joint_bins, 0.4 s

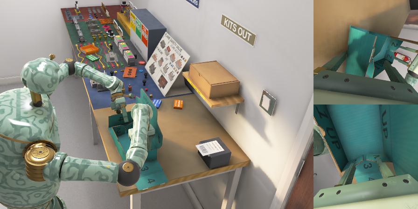R joints 97 27 -72 96 134 -134 24, 528 -111 929, 0 0 -100, 100 6 0, 63. L joints 106 58 -99 107 138 -58 53, 513 151 905, 5 -70 -71, 4 -71 70, 110. Torso joints 212. Base. Camera 188 -1134 1907, 31 77 -56, 94 -34 4

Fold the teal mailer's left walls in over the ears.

128 128 128 128 128 128 128 148 138 123 131 131 130 124 143 255 128 128 128 128
